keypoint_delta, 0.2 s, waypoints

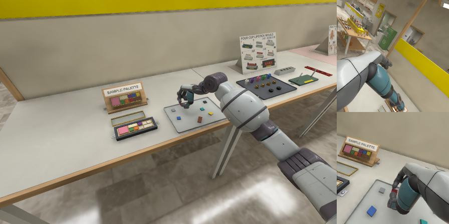R 75 517 681, -33 94 -5, -39 -9 92, 6, tips 24 38 134, 27 73 136, 9 54 84. L -281 -15 328, 15 44 89, 99 0 -16, 119, tips 21 14 152, 30 -130 154, 6 -130 154. Head -23 40. Camera 565, 0 65 76, 100 0 0

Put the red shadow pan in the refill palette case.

R457495458491500523495498512t501507498i501494497m500500496 L500500499t500500500i500500500m500500500
